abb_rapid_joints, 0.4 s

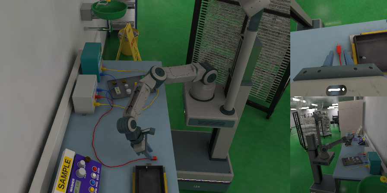R joints -29 73 65 53 -33 91 -108, 373 531 42, -50 -3 -87, -4 100 -1, 33. Torso joints 426. Base. Camera 386 1335 1052, 2 -78 -63, -100 -5 3
MoveAbsJ [-28.7,73.5,65.4,52.9,-33.3,91.2,-108.3], vmax, fine, tool0;
g_MoveTo 32.8;
Set_torso [425.9];
Set_base [0.0,0.0,0.0];

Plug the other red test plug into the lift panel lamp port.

MoveAbsJ [-28.3,74.8,65.5,56.3,-34.4,88.3,-108.2], vmax, fine, tool0;
Set_base [0.2,0.0,0.0];
